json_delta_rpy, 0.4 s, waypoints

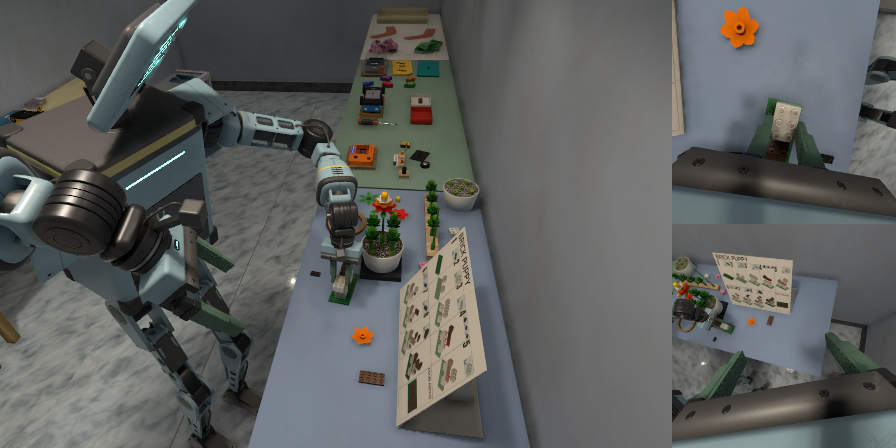R 528 -245 1322, 40 41 -82, 71 -70 0, 110. L 436 232 854, 5 -23 -97, -98 -20 0, 31. Base. Camera 855 -510 1753, -39 67 -63, 88 47 -3

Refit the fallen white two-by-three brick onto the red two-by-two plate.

{"right": {"position": {"x": 1.1, "y": 0.5, "z": 0.2}}, "left": {"position": {"x": -0.3, "y": 0.4, "z": -14.9}, "rotation": {"roll": 0.1, "pitch": 0.2, "yaw": 0.0}, "grip": 0.00}, "base": {"forward": 0.0, "left": -0.1, "turn_left": 0.0}}
